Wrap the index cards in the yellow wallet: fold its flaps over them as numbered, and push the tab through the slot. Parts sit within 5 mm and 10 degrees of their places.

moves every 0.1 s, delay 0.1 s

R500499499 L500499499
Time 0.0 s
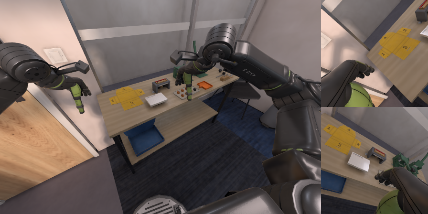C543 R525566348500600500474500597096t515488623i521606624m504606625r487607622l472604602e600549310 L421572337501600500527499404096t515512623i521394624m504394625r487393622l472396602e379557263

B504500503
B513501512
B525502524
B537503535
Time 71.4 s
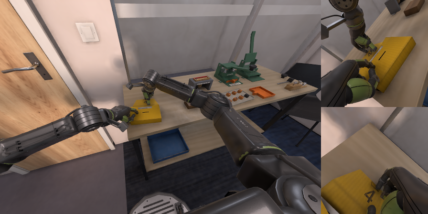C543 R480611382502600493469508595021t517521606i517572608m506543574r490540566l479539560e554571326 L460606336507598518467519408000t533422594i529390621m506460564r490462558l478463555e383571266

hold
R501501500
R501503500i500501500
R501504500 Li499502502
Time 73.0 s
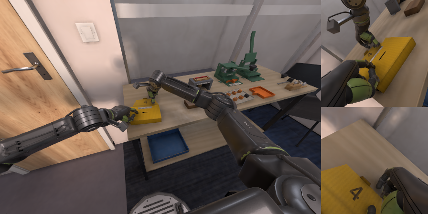C543 R486612387501600496470504595022t517521607i516573608m506543574r490540566l479539560e558572325 L460606336507598518467519408000t533422594i529390621m506460564r490462558l478463555e383571266

hold
Li499503501
hold
R500498499 Li499504502
hold
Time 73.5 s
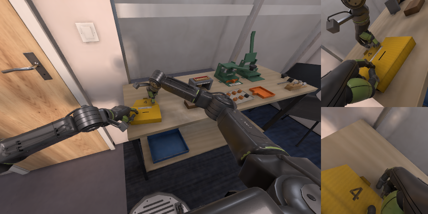C543 R486612387501600496470504595022t517521607i517573607m506543574r490540566l479539560e558572325 L460606336507598518467519407000t533422594i529390621m506460564r490462558l478463555e383571266

hold
Li499503502
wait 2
R501490494502500501500 Li500502501
R502481487503500501500 Li500501500
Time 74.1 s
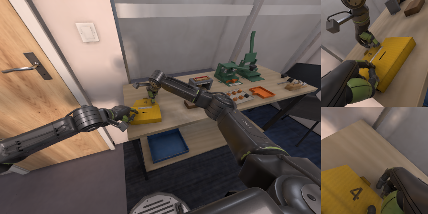C543 R486611387501600497470503595022t517521607i517573607m506543574r490540566l479539560e559572325 L460605336507598518467519408000t533422594i529390622m506460564r490462558l478463555e383571266

R504478478505500502500
R505480469506500502500
R506486465505500502500e522499496 Li499503501
R505492465505500502500e519500496
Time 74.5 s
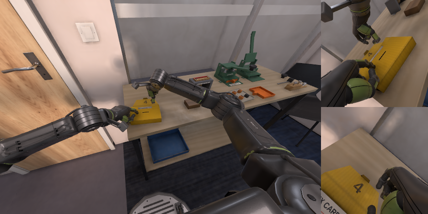C543 R488602374498600506470494595022t517521607i517573607m506543574r490540566l479539560e568571324 L460606336507598518467519407000t533422594i529390621m506460564r490462558l478463555e383571266

R504497467504500501500
R503501471503500501500 Li499503501
R502507482
R502511491
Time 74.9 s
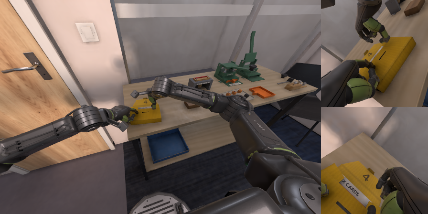C543 R489602363496599512470488595022t517521607i517573607m506543574r490540566l479539560e573573323 L460605336507598518467519407000t533422594i529390621m506460564r490462558l478463555e383571267

R501510497500500500500
R500506499
R500504499
hold
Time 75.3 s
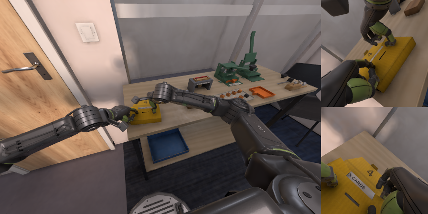C543 R489605362496599512470487595022t516521606i517573607m506543574r490540566l479539560e573575322 L460605336506598518467519407000t533422594i529390621m506460564r490462558l478463555e383571267

Rt500500501
hold
L499502500
L494495499
Rt501499502 L488489499
L477491499
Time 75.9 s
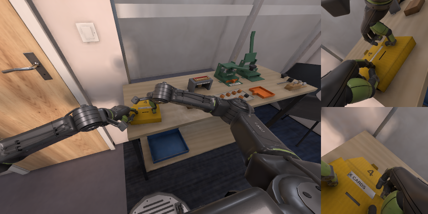C543 R489605362496599511470488595022t516522605i517573607m506543574r490540566l479539560e573575322 L458604336506598517467518407000t533422594i528392622m506460564r490462558l478463555e382569265

L470498498i500499500
Rt501499502 L476508499i501498499
L489514501e495502491
Rt501499502 L499511501
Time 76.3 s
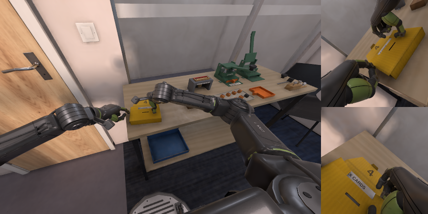C543 R489605362496599511470488595022t516521606i517573607m506543574r490540566l479539560e573575322 L448606336506598516467517407000t533422594i529391621m506460564r490462558l478463555e377569258

L505503501i500499500
L507499500
Rt501499502 L506499500
hold
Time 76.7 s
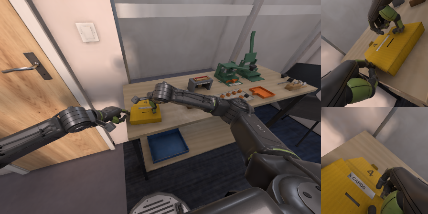C543 R489605362496599511470488595022t516521606i517573607m506543574r490540566l479539560e573575322 L449607336506598516467517407000t533422594i528391622m506460564r490462558l478463555e378569260

R501504500
hold
Rt502499502
L501498499i502498499
L501490497
L503482495
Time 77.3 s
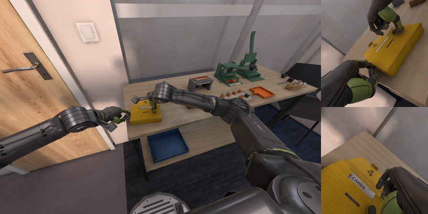C543 R489604362496599511470488595022t516521607i517573607m506543574r490540566l479539560e573575322 L450606336506599516468517407000t533422594i528391622m506460564r490462558l478463555e378568260

L515484493i502498499
L527494492i501500500
L526504494i499501500
L516511496
